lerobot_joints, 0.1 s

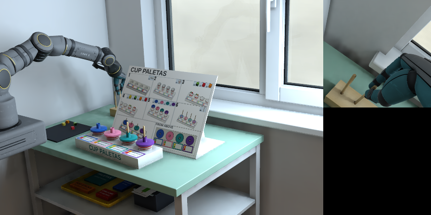R joints -20 72 -40 50 65 35 -20, 714 76 118, 1 21 -98, 100 -7 0, 0, tips 13 29 105, 14 45 106, 6 36 60. Torso joints 568. Base. Camera -711 -1347 640, 73 61 -29, 63 -78 -6
{"j1.pos": -20.3, "j2.pos": 71.6, "j3.pos": -39.6, "j4.pos": 50.3, "j5.pos": 65.5, "j6.pos": 35.3, "j7.pos": -19.5, "grip.pos": 0, "thumb_x.pos": 12.8, "thumb_y.pos": 29.4, "thumb_z.pos": 104.5, "index_x.pos": 13.6, "index_y.pos": 45.1, "index_z.pos": 106.0, "middle_x.pos": 5.6, "middle_y.pos": 36.2, "middle_z.pos": 60.3, "t1.pos": 568.3, "forward.pos": 0.0, "left.pos": 0.0, "turn_left.pos": 0.0}

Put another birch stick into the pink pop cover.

{"j1.pos": -23.0, "j2.pos": 64.6, "j3.pos": -43.4, "j4.pos": 55.9, "j5.pos": 66.1, "j6.pos": 39.2, "j7.pos": -21.3, "grip.pos": 0, "thumb_x.pos": 13.0, "thumb_y.pos": 32.1, "thumb_z.pos": 104.2, "index_x.pos": 14.4, "index_y.pos": 41.8, "index_z.pos": 104.7, "middle_x.pos": 5.6, "middle_y.pos": 36.2, "middle_z.pos": 60.2, "t1.pos": 568.5, "forward.pos": 0.0, "left.pos": 0.1, "turn_left.pos": 0.0}
